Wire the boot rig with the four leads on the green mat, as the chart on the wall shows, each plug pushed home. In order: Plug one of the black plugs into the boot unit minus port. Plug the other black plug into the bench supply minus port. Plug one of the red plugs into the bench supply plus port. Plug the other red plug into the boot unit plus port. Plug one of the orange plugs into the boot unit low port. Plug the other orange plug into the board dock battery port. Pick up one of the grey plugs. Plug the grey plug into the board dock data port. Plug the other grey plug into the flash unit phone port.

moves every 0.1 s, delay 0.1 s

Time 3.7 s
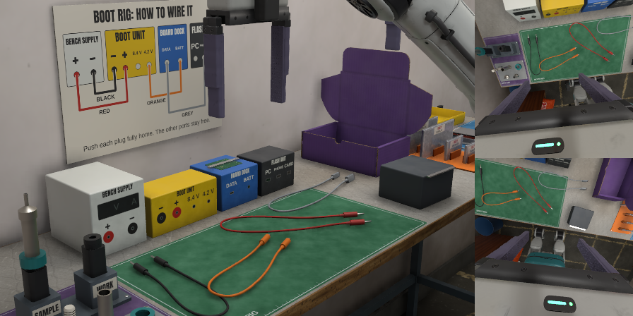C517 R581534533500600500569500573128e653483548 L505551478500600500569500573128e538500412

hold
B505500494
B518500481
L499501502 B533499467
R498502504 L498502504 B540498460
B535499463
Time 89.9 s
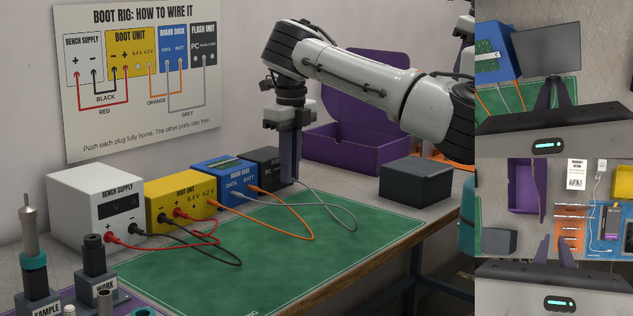C517 R635570618484597519577500564022e715529587 L530614574500600500570500571014e524532500

L492500509
L490500509501499501500
L490500509
L492500507
L494500505
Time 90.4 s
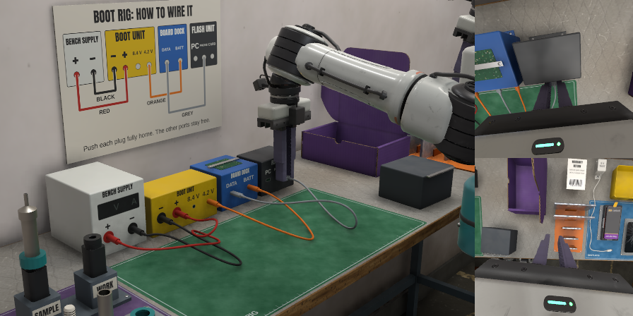C517 R635570618484597519577500564022e715529587 L528614576502600498570500571014e526535503

L496500504
L498500501502500502500
L500500499
L501500499
hold
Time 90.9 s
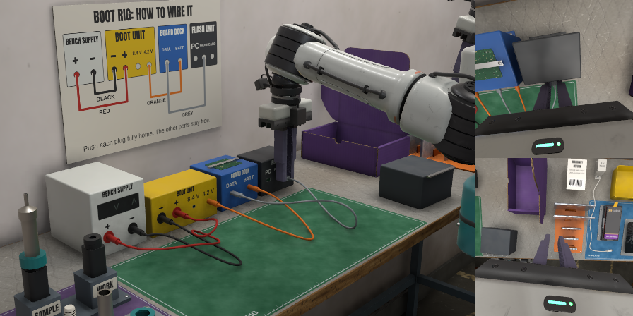C517 R635570618484597519577500564022e715529587 L528614576500600500570500571014e525534502

hold
L501500499500500500511
hold
hold
L500499499
hold
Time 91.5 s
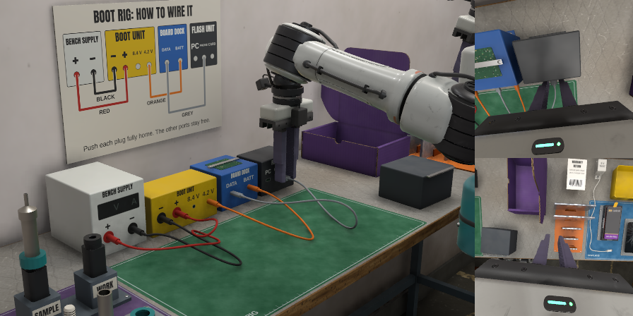C517 R635570618484597519577500564022e715529587 L528614576500600500570500571025e525533502

hold
hold
L501493499
L503483496
L509471485e495477485
L514463473500500500524e492468476
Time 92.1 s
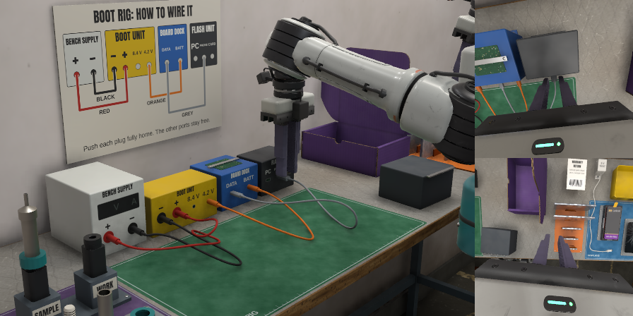C517 R635570618484597519577500564022e715529587 L529609574500600500570500572025e524531501

L517462466
L517467464499500499500
L515475468
L512482475
L506490486
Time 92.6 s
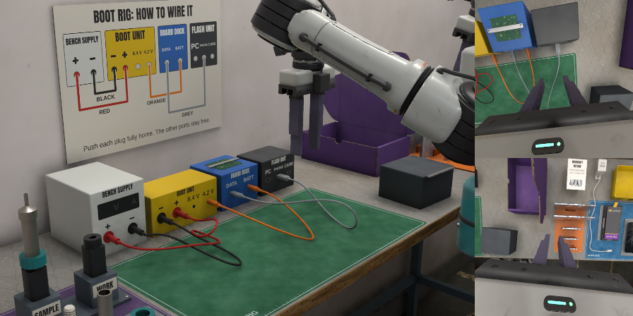C517 R635570618484597519577500564022e715529587 L537591557500600501570500572049e519517485

hold
L501500500
hold
hold
hold
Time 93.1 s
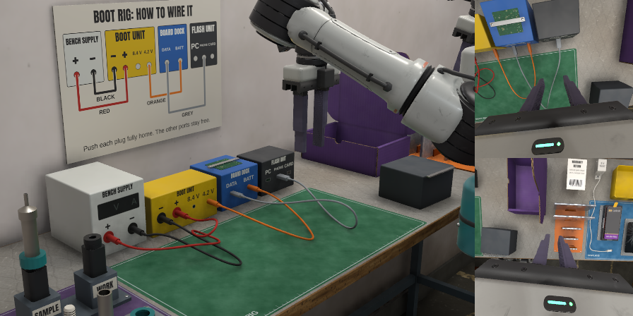C517 R635570618484597519577500564022e715529587 L538590555500600500570500572049e518516483

hold
hold
hold
hold
hold
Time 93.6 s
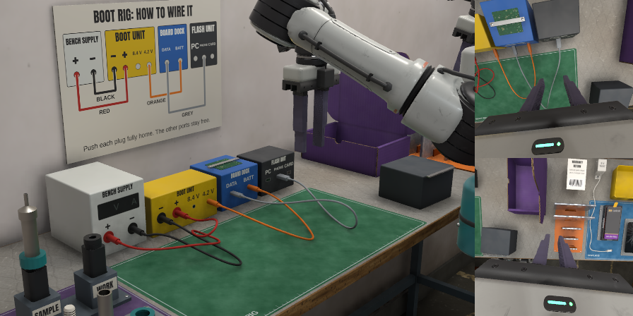C517 R635570618484597519577500564022e715529587 L538590555500600500570500572049e518516483

hold
